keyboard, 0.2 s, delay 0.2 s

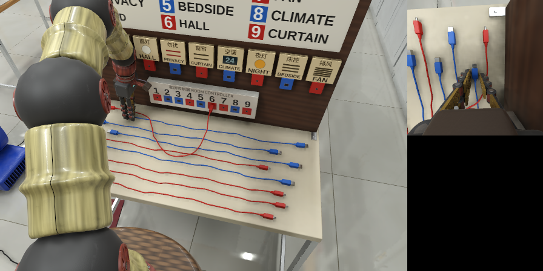R -301 793 835, -11 99 3, 24 0 97, 23. Camera 820, -1 74 67, 100 1 0

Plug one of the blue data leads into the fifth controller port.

> x23
